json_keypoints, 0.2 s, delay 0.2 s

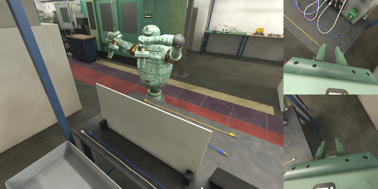R 400 -276 320, 52 -11 -84, -21 -98 0, 31. L 432 139 317, 48 29 -83, 52 -86 0, 31. Base. Camera 1260 800 701, -67 -53 -52, -62 79 -1
{"right": {"points": [337.3, -263.0, 421.5, 405.6, -251.5, 320.3, 395.0, -301.1, 320.2]}, "left": {"points": [374.4, 104.2, 416.1, 445.1, 117.1, 316.7, 418.7, 160.6, 316.6]}, "base": [0.0, 0.0, 0.000]}

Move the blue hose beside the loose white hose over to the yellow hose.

{"right": {"points": [337.3, -263.5, 421.4, 405.6, -252.0, 320.2, 395.0, -301.6, 320.0]}, "left": {"points": [374.3, 103.7, 416.2, 444.9, 116.6, 316.8, 418.6, 160.1, 316.7]}, "base": [-8.7, -73.6, -0.004]}
